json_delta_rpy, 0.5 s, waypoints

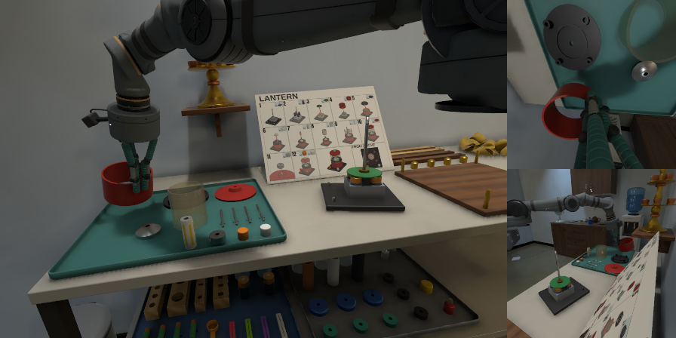R 825 4 78, 31 -5 -95, -94 13 -31, 8. Base. Camera 254 328 286, 55 -78 -30, -83 -55 -7

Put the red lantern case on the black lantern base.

{"arm": {"position": {"x": -14.4, "y": -8.2, "z": 55.2}, "rotation": {"roll": 0.0, "pitch": 0.4, "yaw": 0.0}, "grip": 0.05}}
